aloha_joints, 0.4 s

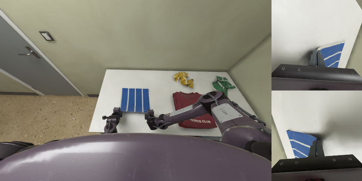R joints 55 28 -133 91 10 -60 29, 394 -118 836, 62 -1 -78, -78 1 -62, 2. L joints -25 -3 -11 91 12 -28 -94, 413 153 838, 62 -1 -78, 78 -1 62, 2. Torso joints 939. Base. Head 0 57. Camera 124 -1 1636, 54 0 -84, 0 -100 0
[-0.432, -0.046, -0.190, 1.593, 0.207, -0.486, -1.632, 0.02, 0.961, 0.480, -2.321, 1.593, 0.174, -1.046, 0.509, 0.02, 0.939, 0.000, 0.000, 0.000, 0.001, 1.001]

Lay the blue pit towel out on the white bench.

[-0.435, -0.046, -0.191, 1.582, 0.208, -0.482, -1.631, 0.00, 0.948, 0.474, -2.329, 1.582, 0.191, -1.043, 0.502, 0.00, 0.939, 0.000, 0.000, 0.000, 0.002, 1.001]
